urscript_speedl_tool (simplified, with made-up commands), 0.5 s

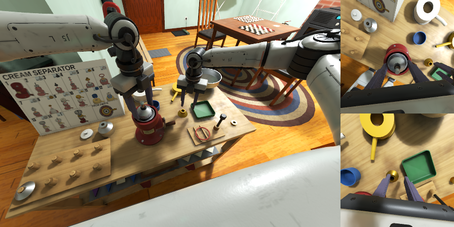R 98 463 426, 0 100 0, 95 0 -32, 50. L -107 344 296, 0 100 0, 56 0 83, 73. Base. Head -15 52. Camera 520, 0 78 62, 100 0 0

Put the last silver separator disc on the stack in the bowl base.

right: speedl(in_tool([0.000, 0.000, 0.000, 0.00, 0.00, 0.00]), a=5)
right: rq_move(156)
left: speedl(in_tool([0.034, -0.073, -0.143, 0.00, 0.00, 0.00]), a=5)
left: rq_move(109)
set_base([0.000, 0.000, 0.000])
set_head([0.00, 0.00])
